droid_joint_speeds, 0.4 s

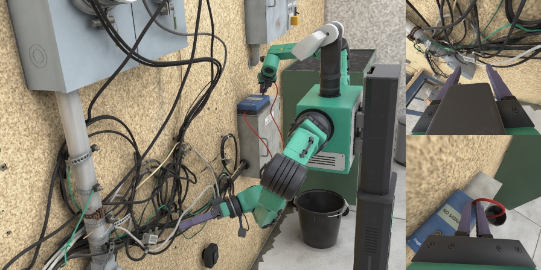R joints -2 120 -8 88 -102 58 67, 470 -568 1000, 38 -61 -69, -85 -52 0, 9. L joints 39 96 -104 133 -38 -85 100, 384 404 858, 78 58 -23, 38 -73 -57, 60. Torso joints 674. Camera -193 1306 1550, 44 -82 -36, -89 -45 -8

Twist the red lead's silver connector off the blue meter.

[1.51, -0.28, -1.49, -0.12, 1.22, -0.72, -2.69, 0.91, 0.00, 0.00, 0.00, 0.00, 0.01, 0.00, -0.01, 0.25, -0.001]
